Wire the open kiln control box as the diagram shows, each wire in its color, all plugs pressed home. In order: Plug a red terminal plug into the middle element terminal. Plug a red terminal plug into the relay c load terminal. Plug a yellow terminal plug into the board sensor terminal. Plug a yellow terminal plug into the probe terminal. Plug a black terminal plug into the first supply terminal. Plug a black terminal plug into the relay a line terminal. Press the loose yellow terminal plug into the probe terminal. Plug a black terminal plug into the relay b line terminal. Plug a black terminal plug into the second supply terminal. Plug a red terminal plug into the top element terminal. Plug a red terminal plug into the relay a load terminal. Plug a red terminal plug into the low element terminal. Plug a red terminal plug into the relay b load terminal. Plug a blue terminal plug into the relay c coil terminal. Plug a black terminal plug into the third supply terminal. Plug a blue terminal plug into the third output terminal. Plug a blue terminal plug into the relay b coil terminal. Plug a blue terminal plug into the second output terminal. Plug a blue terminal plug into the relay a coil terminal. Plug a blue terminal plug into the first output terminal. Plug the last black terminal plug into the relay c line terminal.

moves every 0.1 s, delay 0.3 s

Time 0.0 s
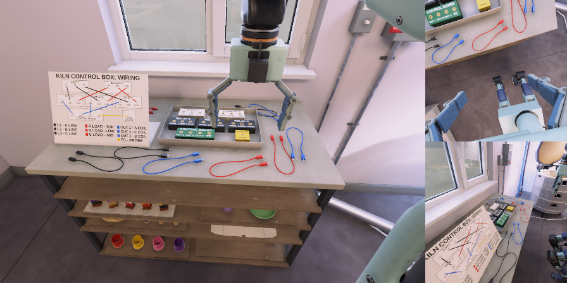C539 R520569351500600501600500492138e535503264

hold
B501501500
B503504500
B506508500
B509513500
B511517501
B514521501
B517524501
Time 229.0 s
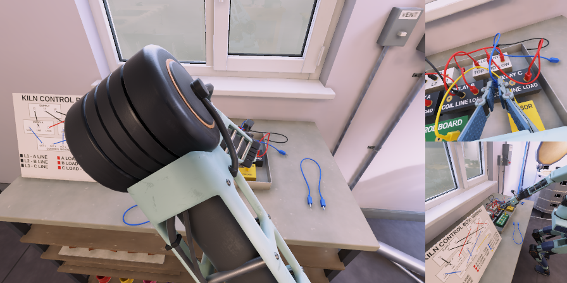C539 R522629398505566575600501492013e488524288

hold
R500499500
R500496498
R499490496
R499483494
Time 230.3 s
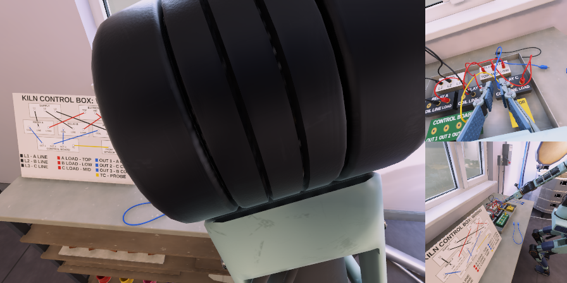C539 R521608390505566575600501492017e513507267

R503485519498504503500
R503484521496507505500
R503483527494511508500
R505485534493516513500
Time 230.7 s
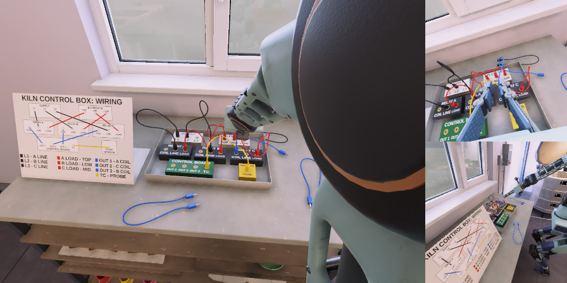C539 R522598396506567574599502490017e524505270

R507486538492521517500
R508490537491523518500
R508494535492523519500
R508499532494524520500
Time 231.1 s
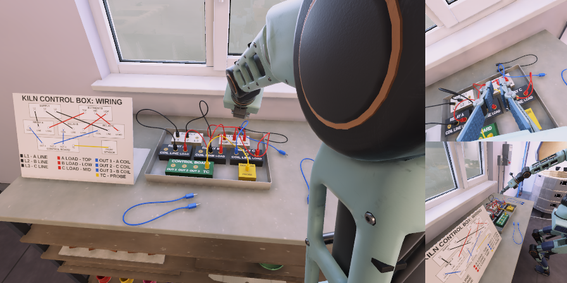C539 R524591406509573567596512474017e523506278

R509502529495524520500
R510506527496524520500
R510509525496524521500
R510511523496523522500
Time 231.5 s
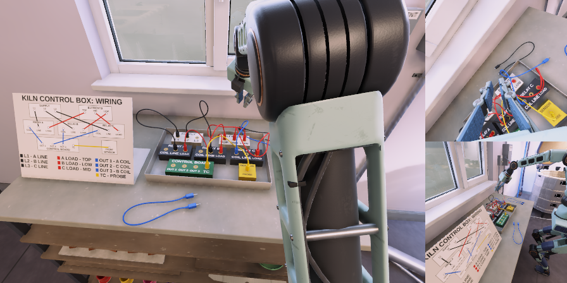C539 R528589422507585552570533437017e519517301

R510513521497522523500
R510515519497521523500
R510517518496520523500
R509520517496520524500
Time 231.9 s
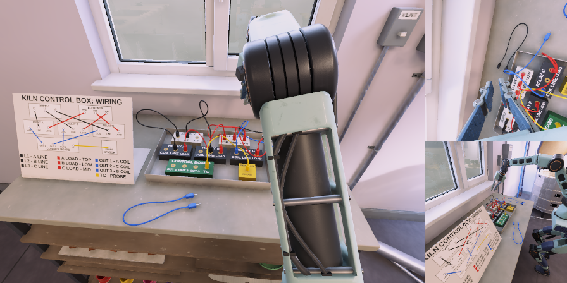C539 R532593433496589545530544415017e524527316

R509522516496520525500
R509524514496518526500
R510528513495517526500
R509533512494516527500
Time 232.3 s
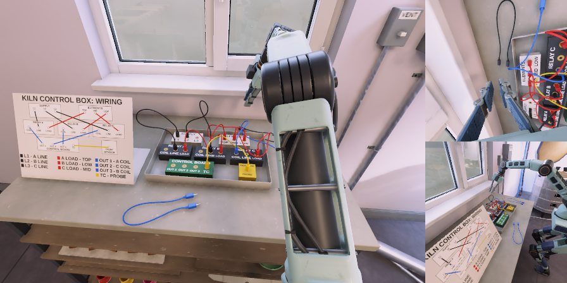C539 R536601440478588543487541410017e534537326

R507536510494515528500
R507537508495513525500
R506537505496510521500
R503533503497507514500
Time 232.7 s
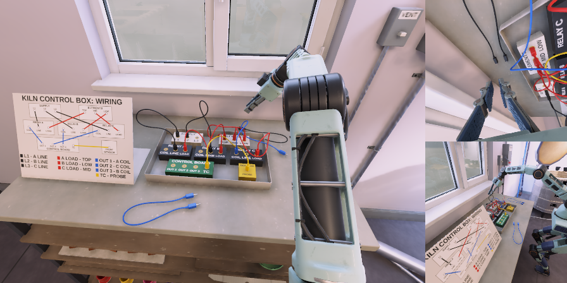C539 R540614446455578543452520415017e547549333

R502526502
R500515501500501501500
R500506500
R500502499500500500500
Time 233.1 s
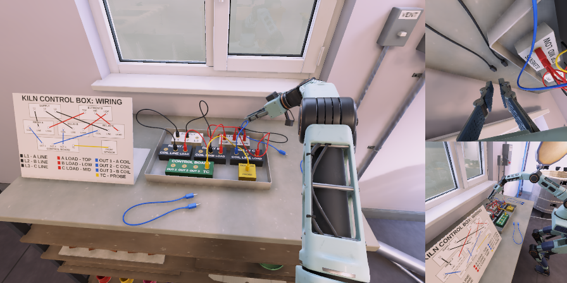C539 R542629448442567546438500421017e555558336

hold
R499500500500500500511
R497500502500499500500
R495502505
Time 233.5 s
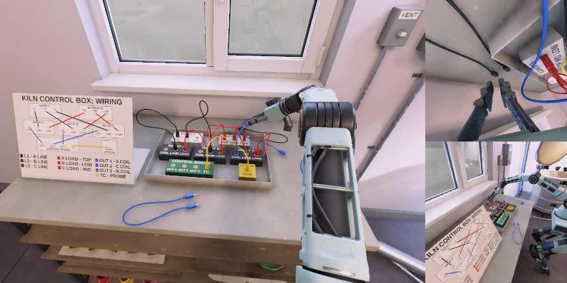C539 R542631448442567546438500422017e555559337

R493506507500499500500
R493508508500499500500
R494511507500499500500
R496513505500499500500
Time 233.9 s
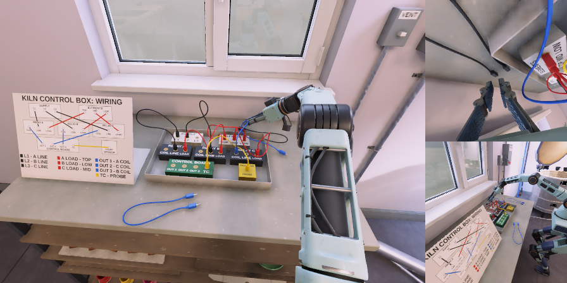C539 R540632450441567545439500421017e555562338

R497513503
R498512502
R499508501
R500507500
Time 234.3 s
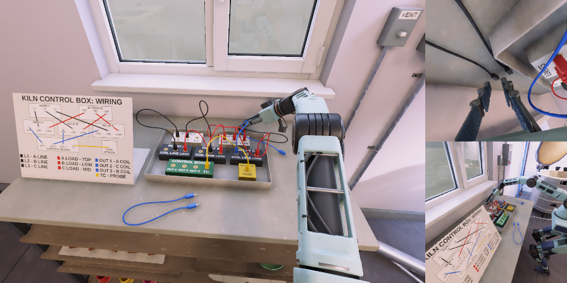C539 R538638452440567544440500420028e555568340

R500505500
hold
hold
R500500500500500500472
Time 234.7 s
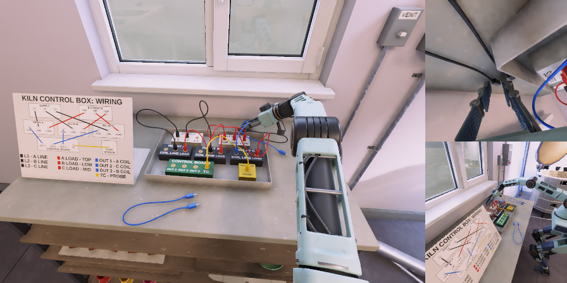C539 R538640452440567545440500420028e555570340

hold
hold
hold
hold
hold
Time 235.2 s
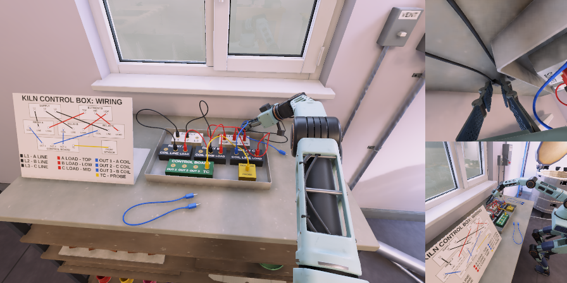C539 R538640452440567545440500420012e555570340

hold
R500492500
R500482500
R501470498
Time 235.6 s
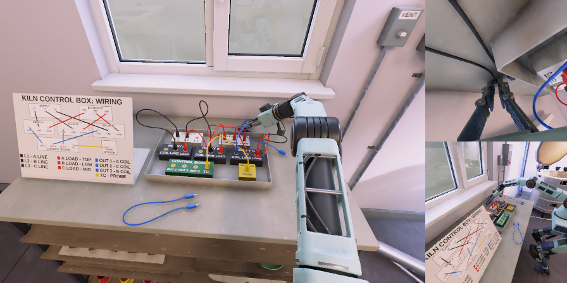C539 R538640452440567545440500420011e555570340

R501461497
R503450496
R503442496502498499500
R505438496509494493500
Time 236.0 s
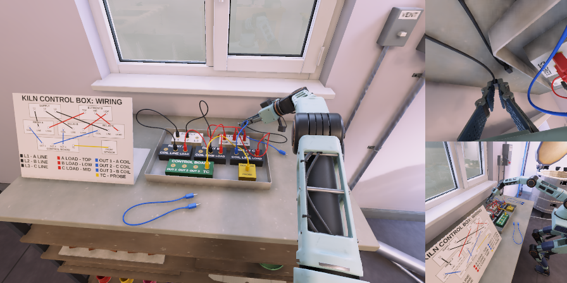C539 R538631452440567545440500420011e554563338

R505440497517490488500e492463484
R504447498520487485500
R505453500521487483500
R504458500521487483500
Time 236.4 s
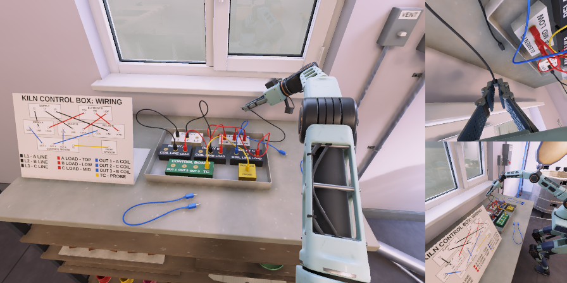C539 R540610450442567547443508418011e554554334

R504460501521487482500
R504462502521488481500
R504462502520488481500
R504462502520488480500
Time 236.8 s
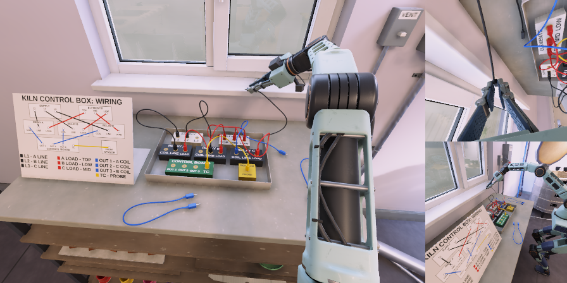C539 R542586450449563558469549419011e550538325

R504461503519489479500
R503459503519489479500
R503456504518490479500
R504457504515492482500
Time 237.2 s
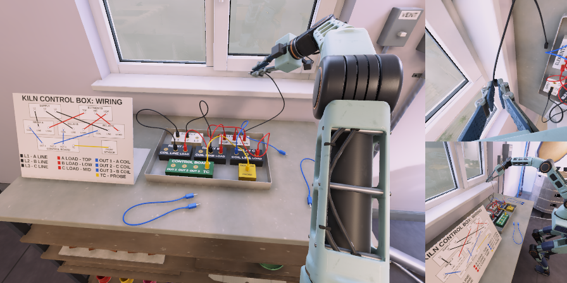C539 R544570451456559568502576435011e549530319

R502461504512493485500
R501470503507496491500
R500479501
R500489500501500500500
